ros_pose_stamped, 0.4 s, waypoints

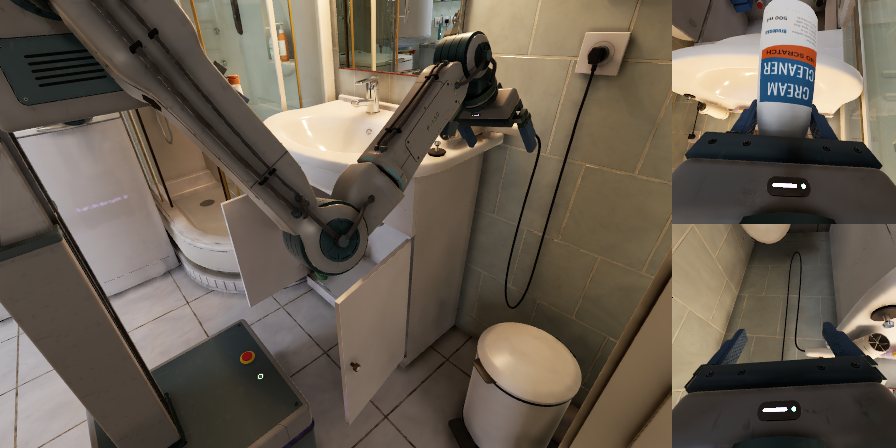R 676 -399 946, 60 -12 -79, 0 99 -15, 110. L 463 314 983, 70 -20 -68, 25 97 -3, 66. Camera 22 -721 1189, 50 68 -53, 78 -62 -7
right_pose: {position: {x: 0.6757, y: -0.3988, z: 0.9460}, orientation: {x: -0.023, y: 0.946, z: -0.072, w: 0.315}}
right_gripper: {position: 0.1100}
left_pose: {position: {x: 0.4627, y: 0.3135, z: 0.9832}, orientation: {x: 0.110, y: 0.910, z: -0.062, w: 0.395}}
left_gripper: {position: 0.0658}

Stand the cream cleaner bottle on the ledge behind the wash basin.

right_pose: {position: {x: 0.6757, y: -0.3990, z: 0.9454}, orientation: {x: -0.023, y: 0.946, z: -0.072, w: 0.315}}
left_pose: {position: {x: 0.5412, y: 0.3511, z: 1.0469}, orientation: {x: 0.080, y: 0.911, z: -0.030, w: 0.405}}
left_gripper: {position: 0.0591}
